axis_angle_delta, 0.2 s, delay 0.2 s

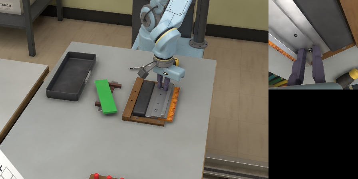R 522 99 30, 0 0 -100, -40 -92 1, 14. Camera 1795 258 903, -80 -16 -57, -21 98 3

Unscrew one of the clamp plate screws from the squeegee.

position: 0.1 0.1 0.0; rotation: -0.01 0.03 1.00 1.0; gripper: 0.8
